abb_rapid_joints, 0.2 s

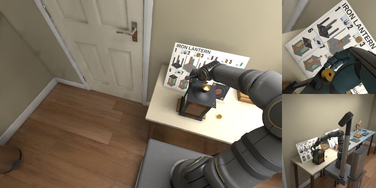R joints 46 24 54 113 -49 22 33, 524 32 191, -3 -2 -100, 99 12 -3, 34, tips 13 16 105, 20 62 105, 5 63 105. Torso joints 567. Base. Head 16 56. Camera 7 179 747, 54 15 -83, 28 -96 0
MoveAbsJ [45.9,24.4,54.2,113.4,-48.6,21.6,33.2], vmax, fine, tool0;
g_MoveTo 33.8;
Set_thumb [13.0,16.0,104.6];
Set_index [19.8,62.3,105.4];
Set_middle [5.0,62.5,105.2];
Set_torso [567.3];
Set_base [0.0,0.0,0.0];
Set_head [16.0,56.1];

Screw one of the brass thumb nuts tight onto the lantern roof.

MoveAbsJ [64.1,51.9,77.6,104.4,-43.4,35.9,-17.8], vmax, fine, tool0;
g_MoveTo 33.7;
Set_thumb [12.3,15.9,104.6];
Set_middle [4.9,62.5,105.3];
Set_base [0.0,0.1,0.0];
Set_head [16.0,56.0];
